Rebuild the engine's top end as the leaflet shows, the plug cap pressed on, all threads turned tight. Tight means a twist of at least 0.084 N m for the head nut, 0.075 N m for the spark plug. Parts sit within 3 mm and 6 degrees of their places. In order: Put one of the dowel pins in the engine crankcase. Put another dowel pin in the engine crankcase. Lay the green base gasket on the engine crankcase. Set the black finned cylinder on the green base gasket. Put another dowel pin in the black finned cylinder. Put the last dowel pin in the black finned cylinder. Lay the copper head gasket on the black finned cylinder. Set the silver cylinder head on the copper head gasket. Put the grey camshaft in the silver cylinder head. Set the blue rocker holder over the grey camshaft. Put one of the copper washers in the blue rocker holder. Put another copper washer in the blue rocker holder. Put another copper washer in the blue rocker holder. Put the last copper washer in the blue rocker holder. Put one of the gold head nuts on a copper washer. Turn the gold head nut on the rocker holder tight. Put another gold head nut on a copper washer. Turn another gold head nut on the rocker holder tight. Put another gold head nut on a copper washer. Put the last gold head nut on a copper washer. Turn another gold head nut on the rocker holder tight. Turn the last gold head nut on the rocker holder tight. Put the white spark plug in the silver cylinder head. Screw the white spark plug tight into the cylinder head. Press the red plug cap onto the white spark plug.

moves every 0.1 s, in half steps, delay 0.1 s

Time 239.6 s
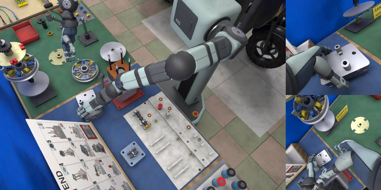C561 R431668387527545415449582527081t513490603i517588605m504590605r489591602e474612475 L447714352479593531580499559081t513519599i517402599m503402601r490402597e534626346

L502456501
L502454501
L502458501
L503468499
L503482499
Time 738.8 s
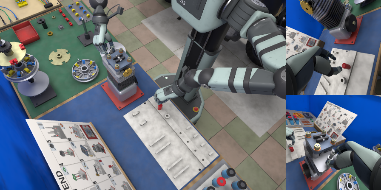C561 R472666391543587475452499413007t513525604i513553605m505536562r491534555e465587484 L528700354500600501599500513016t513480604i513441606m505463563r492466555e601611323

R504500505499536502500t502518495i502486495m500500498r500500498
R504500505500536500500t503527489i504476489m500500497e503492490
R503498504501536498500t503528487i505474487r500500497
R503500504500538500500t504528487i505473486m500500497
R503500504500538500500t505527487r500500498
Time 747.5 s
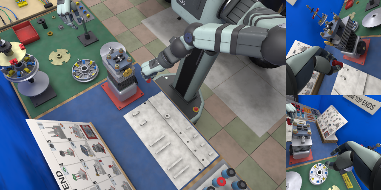C561 R439646409533594491477499403014t512521604i513558605m505537562r491534555e469582494 L511668366500600500599500513007t513475604i513449606m505462553r491464547e583586332

L457410532
L457412530
L464426526
L473448522
L477468518
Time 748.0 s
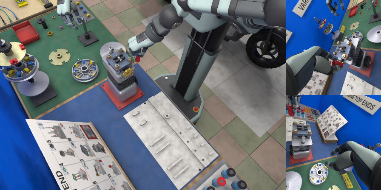C561 R439646410533594491477499403014t512521604i513558605m505537562r491534555e469582494 L499647373501600500599499513007t513475604i513449606m505462553r491464547e578570343

L477480518
L475488518
L472494519
L470498523e463504515
L468500526e460506515
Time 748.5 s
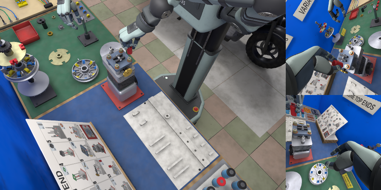C561 R439646409533594491477499403014t512521604i513558605m505537562r491534555e469582494 L492643378501600500599499513007t513475604i513449606m505462553r491464547e572567349

L461502527
L453506534
L452510536
L459512531
L467512525
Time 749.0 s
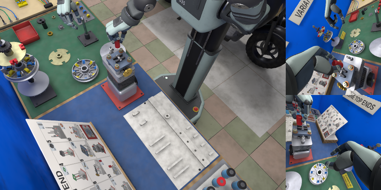C561 R439646409533594491477499403014t512521604i513558605m505537562r491534555e469582494 L479645387501600500599499513007t513475604i513449606m505462553r491464547e560568357

L467512524
L475510518499500502500
hold
L499500502
hold
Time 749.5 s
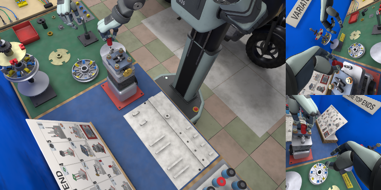C561 R439646410533594491477499403014t512521604i513558605m505537562r491534555e469582494 L472647392501600500599499513007t513475604i513449606m505462553r491464547e552570362

hold
hold
L504498500
L507498499
hold
hold
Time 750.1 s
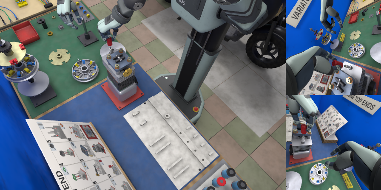C561 R439646409533594491477499403014t512521604i513558605m505537562r491534555e469582494 L473647392500600500599500513007t513475604i513449606m505462553r491464547e552570362

hold
L503510499502502501500
L502522501504502500500
L502524501504502500500
L502520501
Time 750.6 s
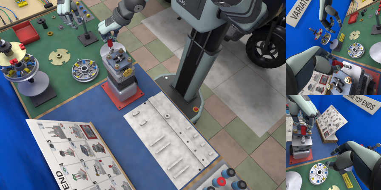C561 R439646410533594491477499403014t512521604i513558605m505537562r491534555e469582494 L473650392500600501599500512007t513475604i513449606m505462553r491464547e551571361

L504516500
L504514500
L504514500
L503512499
L503506499
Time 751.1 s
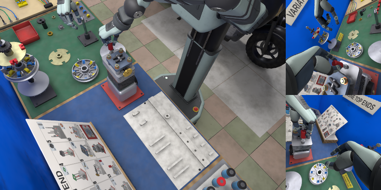C561 R439646410533594491477499403014t512521604i513558605m505537562r491534555e469582494 L473654392500600502599500511007t513475604i513449606m505462553r491464547e549574360

hold
L504500500
hold
hold
hold
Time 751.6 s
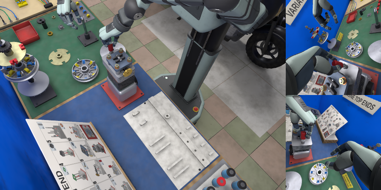C561 R439646409533594491477499403014t512521604i513558605m505537562r491534555e469582494 L473656392500600502599500511007t513475604i513449606m505462553r491464547e549574360

Lt501481493i503519492m500500501r500500501
Lt502471487i505527486
L503500499t503470487i506529485
L504506497m500500499r500500499
L504512497
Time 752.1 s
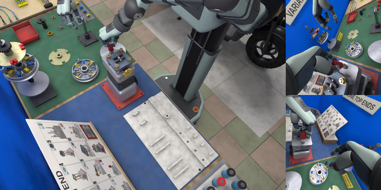C561 R439646409533594491477499403014t512521604i513558605m505537562r491534555e469582494 L473656392500600502599500511006t512474604i513449605m505462554r491464548e549574360

L502512496t503470486
L505514496
L505518496
L503522495
L503526495
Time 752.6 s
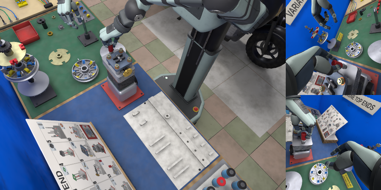C561 R440646410533594491477499403014t512521604i513558605m505537562r491534555e469582494 L473657392499600502599501511006t513474604i513450605m505462553r491464547e548575360

L505528496e488520492
hold
Lt504472487
hold
hold
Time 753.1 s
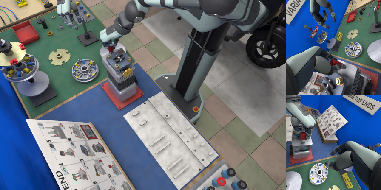C561 R439646409533594491477499403014t512521604i513558605m505537562r491534555e469582494 L473659392499600502599500511006t512474604i513450605m505462553r491464547e547577359

L505512496t502478492i504522490
L505506496t502483495i503517493
L505504496t501487496i502514495
L504502497t501489497i502511496
Lt500491498i501508498
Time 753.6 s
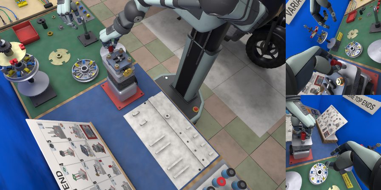C561 R439646410533594491477499403014t512521604i513558605m505537562r491534555e469582494 L472658392500600502599500511007t513476604i513450605m505462553r491464547e548577359

Lt500492498i501507498
Lt500493498i500506498m500500501r500500501
L505502498t500494499i501505499m500500502
L504498497r500501502
L504496497t500495499i501505499m500501502
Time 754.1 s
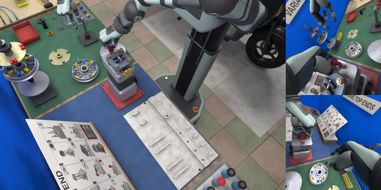C561 R439646410533594491477499403014t512521604i513558605m505537562r491534555e469582494 L473658392500600502599500511008t513476604i513449606m505462554r491464547e548576359

L504494497m500501502r500501502
L505492498i500504499
L504490497m500500502r500500502
L504492497t499495499
L504494500
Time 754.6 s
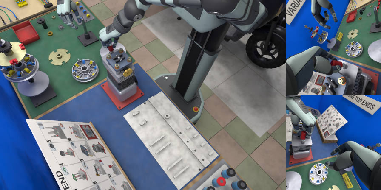C561 R439646409533594491477499403014t512521604i513558605m505537562r491534555e469582494 L473657391500600502599500511007t513476604i513449606m506463556r491465550e548575359

hold
Lt500496499m500500501
hold
Lt500495499i501505498
Li501506498
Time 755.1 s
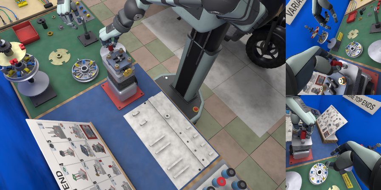C561 R439646410533594491477499403014t512521604i513558605m505537562r491534555e469582494 L473656392500600502599500511008t512476604i513449606m506463558r491465551e549575359

L503496499t500494499m500500499
L503486499
L504476500
L505472498r500500499
L503474499
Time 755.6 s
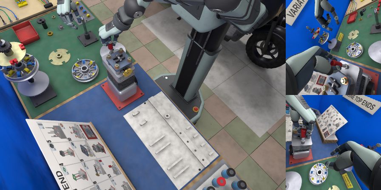C561 R439646409533594491477499403014t512521604i513558605m505537562r491534555e469582494 L473653392500600502599500511007t512476605i513449605m506463557r491465551e550574360

L503482499
hold
hold
hold
L504508502498500504500
L503516506497500505500
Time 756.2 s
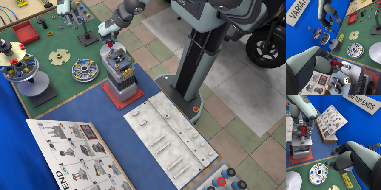C561 R439646409533594491477499403014t512521604i513558605m505537562r491534555e469582494 L473650391500600502599500511007t512476605i513449605m506463557r491465550e551572360

L504518505
L502514501
L503512499
L503512499
L504512500
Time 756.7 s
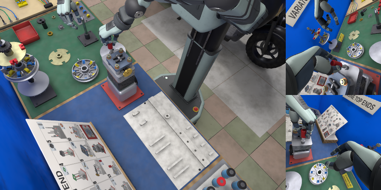C561 R439646410533594491477499403014t512521604i513558605m505537562r491534555e469582494 L472655392498600501599502511007t512476605i513449605m506463557r491465550e549574360

L504510500
L504506500
hold
hold
Lt502494498m500500499
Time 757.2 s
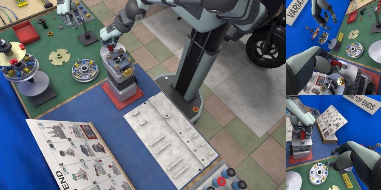C561 R439646409533594491477499403014t512521604i513558605m505537562r491534555e469582494 L473657392498600501599502511007t512476605i513449605m506463557r491465550e548575360

Lt502492498i501507498
L503498499t502488496i502511496
L503500499t501485496i502514495m500500498r500499498
L503506499
L503512499m500500498
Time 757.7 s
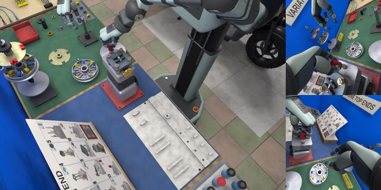C561 R439646409533594491477499403014t512521604i513558605m505537562r491534555e469582494 L473657392498600501599502511006t512475604i513449605m506463555r491465549e548575360

L503514499m500499498r500500499
L503514499t502484495i503515495
L504518497t502481493i503518493
L504522497t503478492i504521491
L504528497t503475490i504523489r500499499
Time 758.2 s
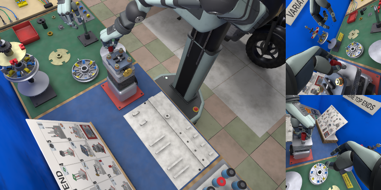C561 R440646410533594491477499403014t512521604i513558605m505537562r491534555e469582494 L473659392497600501599503511006t512475604i513450605m506462553r491464547e547576360

L504528497t504473488i505526487
L504522497t504470486i506528485
Lt504470487
hold
hold
L505514498t504473489i505525488
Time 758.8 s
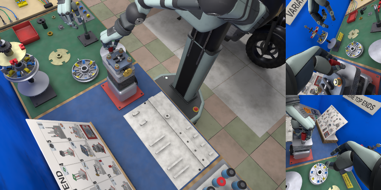C561 R440646410533594491477499403014t512521604i513558605m505537562r491534555e469582494 L472660392497600501599503511006t512475604i513451605m506462552r491463547e547577360

L505506498t503479493i504518492
L505504498t502484495i502514494
L505502498t502487497i502511496
Lt502489497i502509497
Lt501491498i501507498
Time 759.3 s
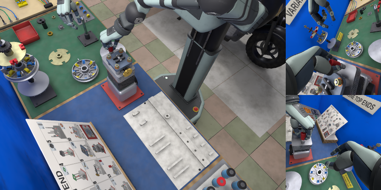C561 R439646409533594491477499403014t512521604i513558605m505537562r491534555e469582494 L472660392498600501599502511007t512476604i513450605m506462553r491463547e547576360

R504498500 L504502500t501492498i501506498
L504500500t500494499m500500501r500501501
L503498499i501505499m500501502r500501502
L503496499t500495499m500501502
L504494500i500504499m500501502r500501502
L504492500m500500502
L503490499r500501502
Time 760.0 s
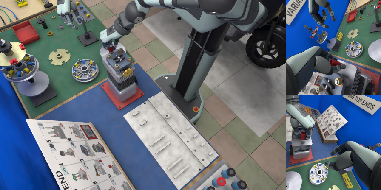C561 R439646409533594491477499403014t512521604i513558605m505537562r491534555e469582494 L473659392498600501599502511008t512477605i513449605m506463555r491465549e547576360

L503490499t501495499m500500502
hold
hold
hold
Lt500493498i501507498
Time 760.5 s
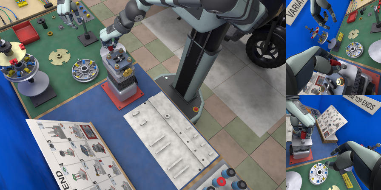C561 R439646410533594491477499403014t512521604i513558605m505537562r491534555e469582494 L472658392498600501599502511008t512476605i513449605m506463557r491466551e548575360

Lt500491498i501509497m500500499r500499499
L504494500m500500498r500499498
L504482500
L503474499t501493498i501507498m500499498
L503472499t501494499i501506499
L502476501m499500500
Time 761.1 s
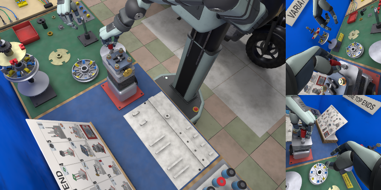C561 R439646410533594491477499403014t512521604i513558605m505537562r491534555e469582494 L473655392498600501599502511007t512476604i513450605m506463555r491465549e549574360

Li501506498r500500501
Lm500501501
Lt501495499m500500501
Lt501494499m500500501
L505504498
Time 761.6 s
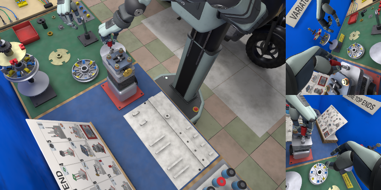C561 R439646410533594491477499403014t512521604i513558605m505537562r491534555e469582494 L472652392498600501599502511008t512477605i513450605m505463555r491465549e550572361

L507512499503500504500e496516487
L505516498502500505500t501493498e495518484
L504516497
L503512499
L504512502
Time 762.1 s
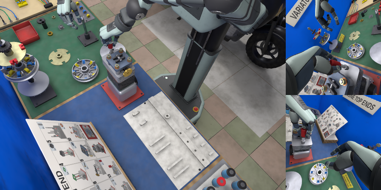C561 R439646409533594491477499403014t512521604i513558605m505537562r491534555e469582494 L473655392496600502599504511007t512476605i513449605m505463556r491465550e550575359

L504512502
L504512500
L505508498
hold
L503500499
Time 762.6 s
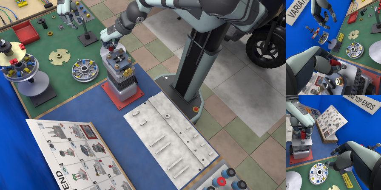C561 R439646410533594491477499403014t512521604i513558605m505537562r491534555e469582494 L473659392496600501599504511007t512476604i513449605m505463556r491465550e548576359

hold
hold
Lt501490498i502510497
Lt501486496i502514495m500500499r500500499
L503502499t501485496i502515495m500499498
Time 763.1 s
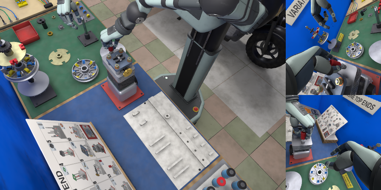C561 R439646410533594491477499403014t512521604i513558605m505537562r491534555e469582494 L473659392496600501599504511007t512476604i513449605m505463556r491465550e548576359

L503508499r500499498
L504512497m500499498
L505512498
L505516498t502482494i503516493
L505520498t503479492i504519491r500500499
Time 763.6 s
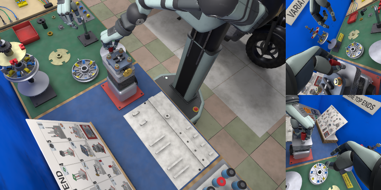C561 R440646410533594491477499403014t512521604i513558605m505537562r491534555e469582494 L473660392495600502599505511007t512476605i513450605m505462553r491464548e548577358

L505524498t503476491i504522490
L505528498t504473489i505524488
L505532498t504471487i505526486
L505536498t505469486i506527485m500501501
L506536497
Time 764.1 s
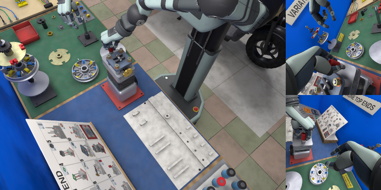C561 R440646410533594491477499403014t512521604i513558605m505537562r491534555e469582494 L472661392494600502599506511007t512476604i514452605m505461551r491464547e547578358

Li505526486
L508536497
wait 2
L508522497t503475491i503519491
L508510497t503480494i503514494
L508504497t502484496i501511496
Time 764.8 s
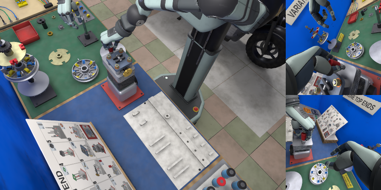C561 R440646410533594491477499403014t512521604i513558605m505537562r491534555e469582494 L472661392495600502599505511007t512477604i514452604m505461551r491464547e547578359

L507502499t501487497i499509497
Lt501489498i498507498
Lt500491498i500506498
Lt501492498i501506498m500500501r500500501
L505502498t501493498i501505498m500501502r500501502
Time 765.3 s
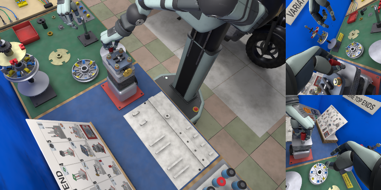C561 R439646410533594491477499403014t512521604i513558605m505537562r491534555e469582494 L472661392496600502599504511008t512477605i513450605m505462552r491464547e547577359

L505500498t500494499
L505496498t500495499i500505499m500501503r500501502
L505494498i500505499
L504492497m500500502r500500502
L504490497m500500502
L503490499
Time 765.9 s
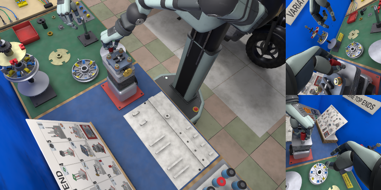C561 R439646410533594491477499403014t512521604i513558605m505537562r491534555e469582494 L473660392496600502599504511008t512477605i513449606m505463556r491465550e548577359

L504492500t499496499
hold
Lm500500501r501501501
Li501505498
Lt500497499i501504499
Lt500499500i500501500r499499500
Lt500501500i499500500m500500499r499499499
